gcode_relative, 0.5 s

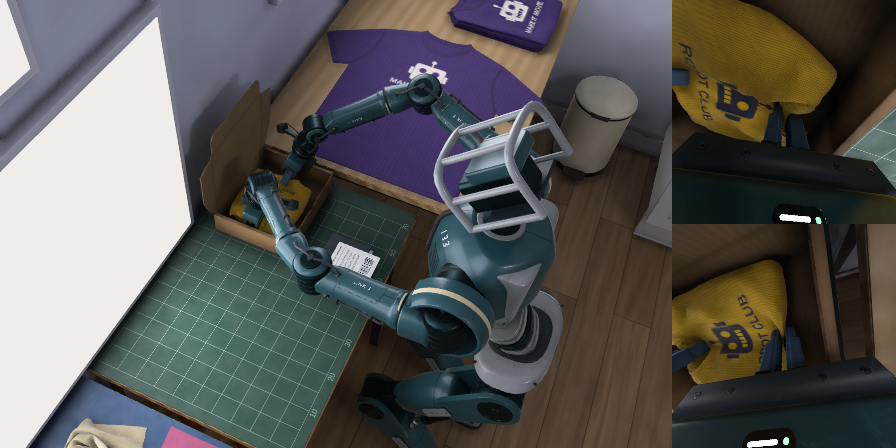R 631 -171 30, 30 21 -93, 4 -98 -20, 8. L 630 -16 31, 19 -19 -96, -3 98 -20, 7. Base. Camera -8 1007 1579, 23 -57 -79, -89 -44 6

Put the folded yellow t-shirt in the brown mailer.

T1 G91 G1 X0.0 Y0.0 Z0.0 A0.0 B0.0 C0.0 S7.6
T2 G91 G1 X0.2 Y-7.4 Z0.4 A1.3 B0.0 C0.1 S14.7
